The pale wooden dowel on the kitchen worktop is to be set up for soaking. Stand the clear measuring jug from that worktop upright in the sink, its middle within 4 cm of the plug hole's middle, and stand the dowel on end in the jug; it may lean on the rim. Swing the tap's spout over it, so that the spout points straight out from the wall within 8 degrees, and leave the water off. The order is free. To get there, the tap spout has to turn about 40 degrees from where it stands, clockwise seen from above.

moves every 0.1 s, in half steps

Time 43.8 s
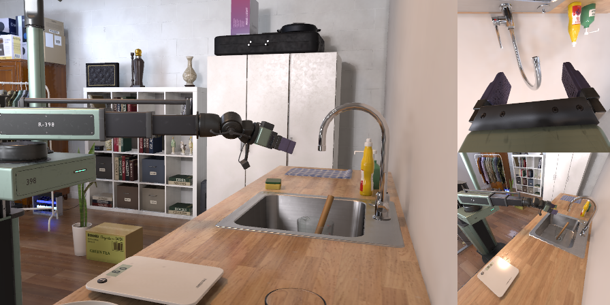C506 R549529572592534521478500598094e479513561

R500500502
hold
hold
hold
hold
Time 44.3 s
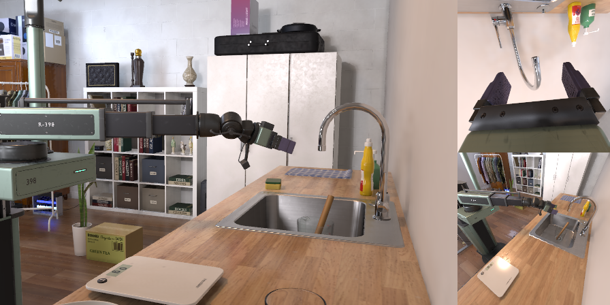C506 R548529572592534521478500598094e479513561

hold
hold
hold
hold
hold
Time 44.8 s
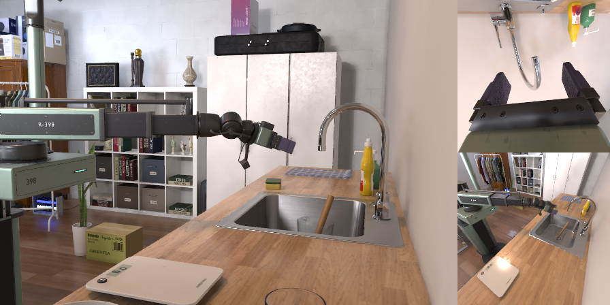C506 R548529572592534521478500598094e479513561

done
